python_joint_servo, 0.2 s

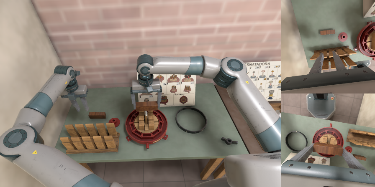R joints 108 -4 -90 77 108 -93 87, 562 148 284, -1 0 -100, 12 99 0, 115. L joints 113 57 -110 77 -78 92 11, 645 508 237, 0 0 -100, -13 -99 0, 39. Torso joints 652. Base. Camera 30 228 925, 70 -7 -71, -15 -99 -5
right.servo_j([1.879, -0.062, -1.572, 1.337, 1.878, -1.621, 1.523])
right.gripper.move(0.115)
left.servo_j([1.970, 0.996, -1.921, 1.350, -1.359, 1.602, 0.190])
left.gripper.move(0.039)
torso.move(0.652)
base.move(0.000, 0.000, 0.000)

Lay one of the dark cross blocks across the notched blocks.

right.servo_j([1.776, -0.061, -1.652, 1.396, 1.786, -1.510, 1.576])
right.gripper.move(0.105)
left.servo_j([1.970, 0.997, -1.920, 1.351, -1.359, 1.603, 0.190])
